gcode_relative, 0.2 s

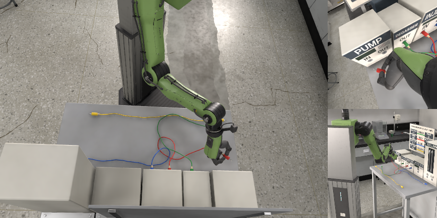R 616 -288 78, 61 38 -69, 4 -89 -45, 1, tips 18 34 106, 18 56 109, 6 44 63, -10 43 56. Base. Camera 546 -714 1008, -24 40 -88, 76 65 9

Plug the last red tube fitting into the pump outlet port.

G91 G1 X-1.6 Y-6.1 Z0.4 A3.3 B1.0 C-6.7 S0.0
